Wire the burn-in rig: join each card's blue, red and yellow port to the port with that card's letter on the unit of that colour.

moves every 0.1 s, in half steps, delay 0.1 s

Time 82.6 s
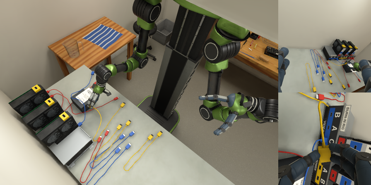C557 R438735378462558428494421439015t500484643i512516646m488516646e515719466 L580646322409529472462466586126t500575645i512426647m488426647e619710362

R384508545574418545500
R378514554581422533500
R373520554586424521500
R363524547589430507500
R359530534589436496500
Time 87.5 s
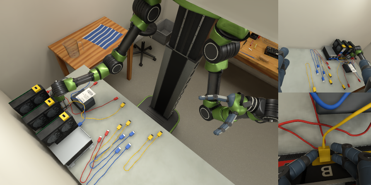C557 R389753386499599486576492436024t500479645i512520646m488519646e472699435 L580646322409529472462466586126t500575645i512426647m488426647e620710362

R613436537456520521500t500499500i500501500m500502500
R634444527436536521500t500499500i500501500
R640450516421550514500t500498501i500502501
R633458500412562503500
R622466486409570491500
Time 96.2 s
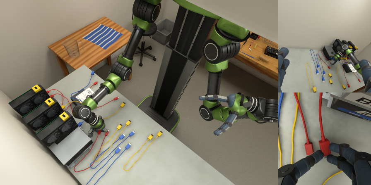C557 R455756348502600505405500532006t500490642i512516647m488511645e486699422 L580646322409529472462466586126t500575645i512426647m488426647e619710362

R506530548t500524487
R500536523t500519491i500474487m500484492
R500530506t500507498i500490497m500494498
R499520501t500499500i500501500m500501500
R499508501500498500500t500498500i500502500m500502500
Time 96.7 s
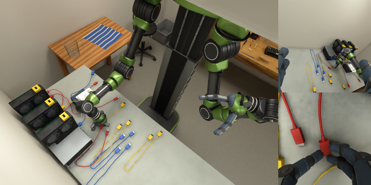C557 R456762357502600505405500530007t500489643i512516647m488511645e489704429 L580646322409529472462466586126t500575645i512426647m488426647e619710362

Rt500497499i500503499m500504500
Rt500497499i500503499m500505500
Rt500492501i500505499m500508501
Rt500492502i500503500m500507501
Rt500493502m500506501
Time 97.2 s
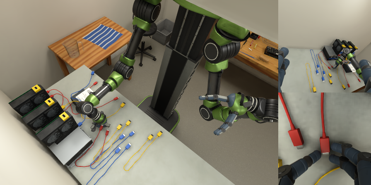C557 R456763357502600506404500529017t500484642i512521647m488516645e489704429 L580646322409529472462466586126t500575645i512426647m488426647e619710362

Rt500496502m500504501
hold
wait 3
R501496501
R500484500t500505499i500496499m500496499
R499470496t500502500i500498500m500499500
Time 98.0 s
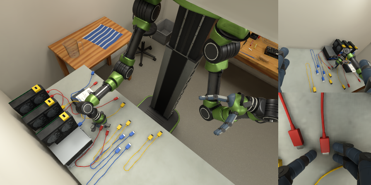C557 R456762356502600506404500529027t500478645i512522647m488522646e489704429 L580646322409529472462466586126t500575645i512426647m488426647e619710362

R494464486t500507498i500494499m500495499
R492466477t500499501i500500501m500500501
R493476479
Rt500497501i500502500
R499494496m500501500
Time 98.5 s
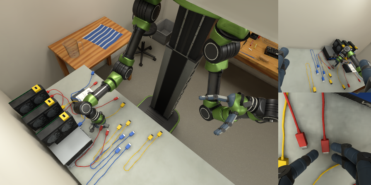C557 R455757353502600506404500529023t500479646i512520647m488520647e488702426 L580646322409529472462466586126t500575645i512426647m488426647e619710362

hold
hold
hold
R497516503500502500500
R496530504500504500500
R496542504
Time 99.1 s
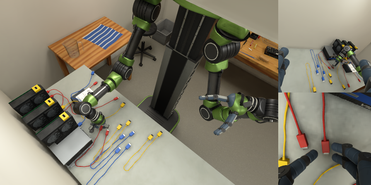C557 R455757353502600506404500530025t500479645i512521646m488521647e487701425 L580646322409529472462466586126t500575645i512426647m488426647e619710362

R497540506
R499528504
R500516503
hold
Rt500504500i500497501m500496500
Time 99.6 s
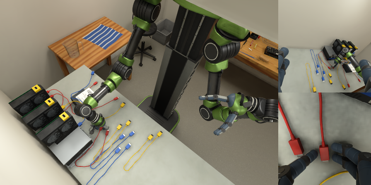C557 R454763353502600506405500531025t500479645i512520646m488521647e487701425 L580646322409529472462466586126t500575645i512426647m488426647e619710362

Rt500505500i500491501m500495500
Ri500494501m500495500
R501504504500500500500t500505500i500495500m500495500
Rt500502500m500498500
Rt500513494i500490496m500491496
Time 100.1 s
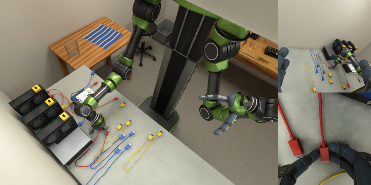C557 R454763353502600505405500531015t500483646i512516647m488516647e487701425 L580646322409529472462466586126t500575645i512426647m488426647e619710362

Rt500524487i500480491m500481491
Rt500532480i500473487m500474487
Ri500473487m500474487
R503494503t500529482
R503486503
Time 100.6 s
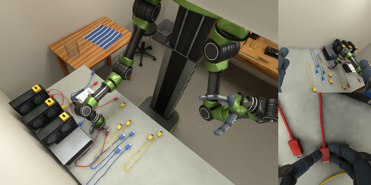C557 R454764353501600505405500531010t500487643i512514646m488515646e487702426 L580646322409529472462466586126t500575645i512426647m488426647e619710362

R501474501i500472486m500473486
R500462503
R500456503
R500458503
R500470503
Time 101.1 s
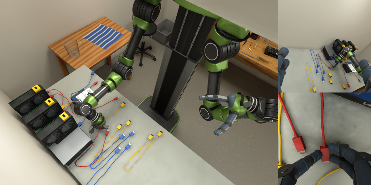C557 R454759353502600506405500531010t500487643i512515646m488515646e487702426 L580646322409529472462466586126t500575645i512426647m488426647e619710362

R500482503
hold
hold
hold
R506486514490500507500
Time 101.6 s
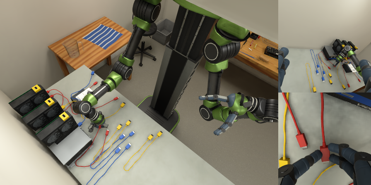C557 R454756353502600506405500531010t500487643i512515646m488515646e487702426 L580646322409529472462466586126t500575645i512426647m488426647e619710362

R513472530482498516500t500528484
R516452555467498527500
R516434581456498538500
R497424602452496545500
R470420617453496552500
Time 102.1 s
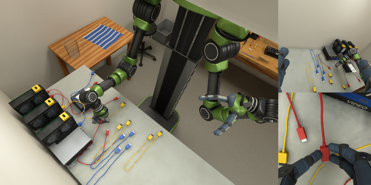C557 R456749360488599489405492531010t500487643i512514646m488515646e495710437 L580646322409529472462466586126t500575645i512426647m488426647e619710362

R435428622459492558500
R407442619467488564500
R385458614479478569500
R373470610490470575500
R368480606503460579500
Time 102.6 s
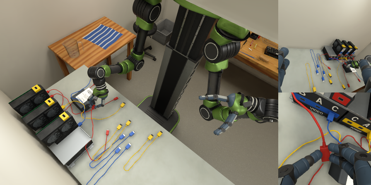C557 R441737381455581464411463528010t500487643i512514646m488515646e508718459 L580646322409529472462466586126t500575645i512426647m488426647e619710362

R368486603514450582500
R374494598527440581500
R381502593538434578500
R395514585545428571500
R409526576554424562500
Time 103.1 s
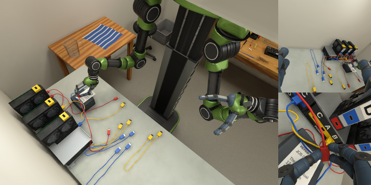C557 R417734399434556451438422494010t500487643i512514646m488515646e512719466 L580646322409529472462466586126t500575645i512426647m488426647e619710362

R428538564558420552500
R443550548564416544500
R450554533566414535500
R450552518568412528500m500472485
R443544508568412523500t500529482i500473487m500474487
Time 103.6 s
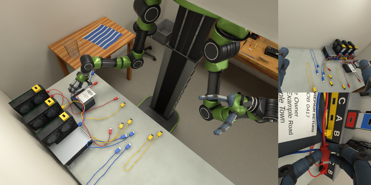C557 R404742408446558439483421441010t500487643i512514646m488515646e508718465 L580646322409529472462466586126t500575645i512426647m488426647e619710362

R438538503569412518500
R434528499569412513500
R432524497572412510500
R428524496574412503500
R432518491572412496500t500523486
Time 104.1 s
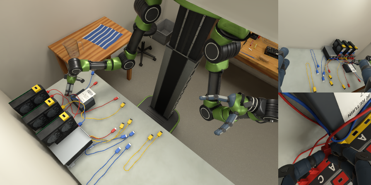C557 R393749408474580446533455417006t500492640i512518648m488513646e492715459 L580646322409529472462466586126t500575645i512426647m488426647e619710362

R438514491571416492500
R443510489565422489500
R451510482552438490500
R455510475538456493500
R463512475
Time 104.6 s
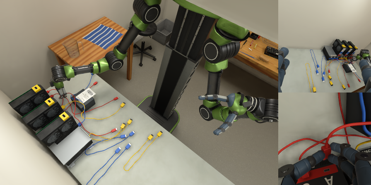C557 R381753406499597478571485431006t500492640i512518648m488513646e473704447 L580646322409529472462466586126t500575645i512426647m488426647e619710362

R473510476510488499500
R484506484
hold
R497500497
hold
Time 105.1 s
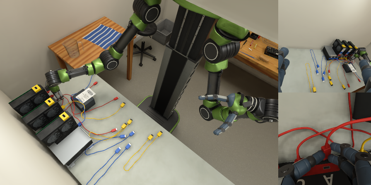C557 R377755403502599484576488436006t500492640i512518648m488513646e466697441 L580646322409529472462466586126t500575645i512426647m488426647e619710362

hold
hold
R510494504492508506500
R523488506480518508500
R544478510460536517500
R565470511443554523500
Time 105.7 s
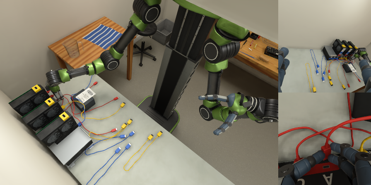C557 R378754402500598481574488434006t500492640i512518648m488513646e467699442 L580646322409530472462466586126t500575645i512426647m488426647e619710362

R585462514431568521500
R598456513422576516500
R606450510418582506500
R612450504415584497500
R617450496417584487500
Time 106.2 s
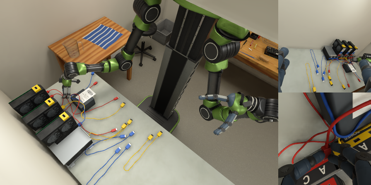C557 R394746403470578445541459419006t500492640i512518648m488513646e495715458 L580646322409529472462466586126t500575645i512426647m488426647e619710362

R623452487418582477500
R629454470421580466500
R630458455424580455500
R629468434429578443500
R624478415436576434500
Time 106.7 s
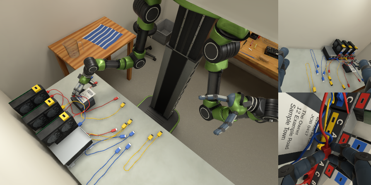C557 R414738399449554434496421438006t500492640i512518648m488513646e513719467 L580646322409529472462466586126t500575645i512426647m488426647e619710362

R620488400446572424500
R616496390456570417500
R613508387470570411500
R610520387486568407500
R602538395503566404500
